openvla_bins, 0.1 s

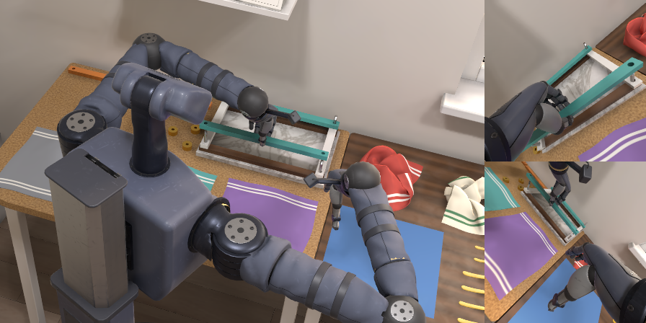R 212 104 1679, -8 72 69, -4 -69 72, 96, tips 15 -12 123, 21 106 124, 4 106 125, -13 107 122, -28 104 102. L 59 -62 1894, -8 72 69, -34 63 -70, 16, tips 16 -32 124, 21 -63 125, 4 -63 125, -13 -62 121, -28 -60 109. Base. Camera 2144, 8 -72 -69

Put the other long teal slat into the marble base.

128 128 128 128 128 128 255 128 128 128 128 128 128 128 128 128 128 128 128 128 128 128 128 129 129 128 129 129 3 128 128 128 128 128 128 128 128 128 128 128 128 128 128 128 128 128 128
